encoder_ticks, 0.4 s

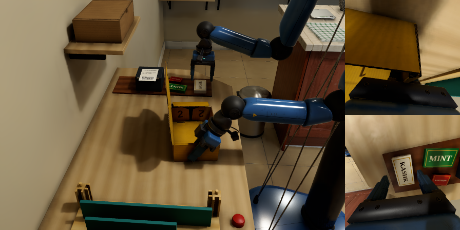R joints 19 6 101 0 -106 84, 447 -346 66, 1 -1 -100, 97 -23 2, 76. L joints -12 6 87 -5 -60 7, 586 122 28, 55 -4 -84, 11 99 2, 14. Torso joints 831. Base. Camera 771 907 755, -12 -81 -57, -99 15 0
2268,2112,3201,2045,842,3004,76,1908,2119,3038,1990,1360,2127,14,831,0,0,2048

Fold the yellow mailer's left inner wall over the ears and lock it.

2268,2122,3121,2043,900,2998,76,1908,2116,3027,1984,1379,2130,12,831,0,0,2048
